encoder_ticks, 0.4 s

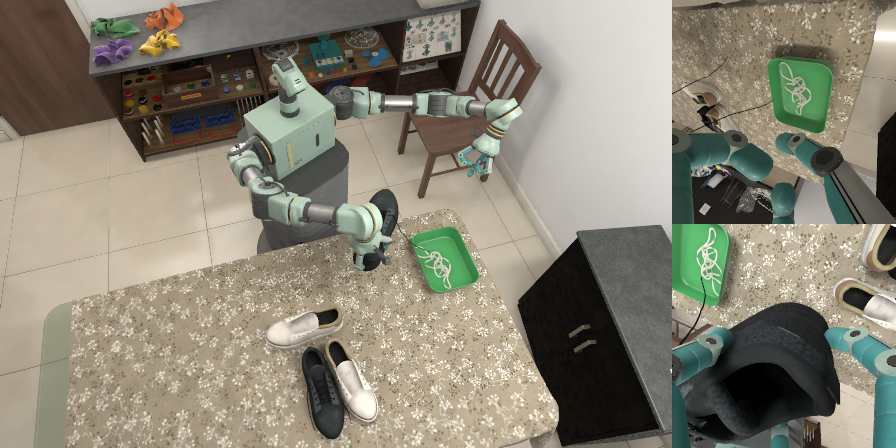R joints 122 17 -110 53 -91 122 -66, 577 -130 431, -9 17 -98, -52 -85 -10, 90, tips 0 -58 146, 46 21 146, -47 21 147. L joints 84 53 -48 61 156 -142 -14, 552 396 345, 8 -53 -84, -7 84 -54, 9, tips 0 0 147, 16 -9 109, -16 -10 109. Torso joints 353. Base. Camera 994 -568 1564, -41 32 -85, 64 77 -1
3433,2247,791,2655,1012,3437,1293,90,0,-58,146,46,21,146,-47,21,147,3006,2651,1499,2745,3826,435,1892,9,0,0,147,16,-9,109,-16,-10,109,353,0,0,2048

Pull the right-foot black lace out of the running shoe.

3432,2247,792,2652,1014,3440,1289,75,-1,-28,142,27,7,142,-19,-3,138,3002,2664,1500,2743,3820,428,1874,10,0,0,147,16,-9,109,-16,-10,109,353,0,0,2048
